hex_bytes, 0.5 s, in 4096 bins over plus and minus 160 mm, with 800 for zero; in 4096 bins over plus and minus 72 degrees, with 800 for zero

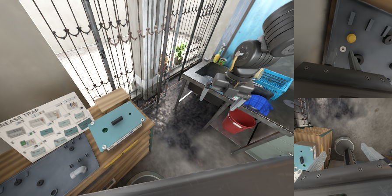R 300 337 278, 0 100 0, 89 0 -45, 110. L -782 728 -107, 1 100 0, 71 -1 70, 35. Base. Camera 768, 0 74 67, 100 0 0

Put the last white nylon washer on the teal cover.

8008008008008008000007FC7FB831805803802AE5800800800
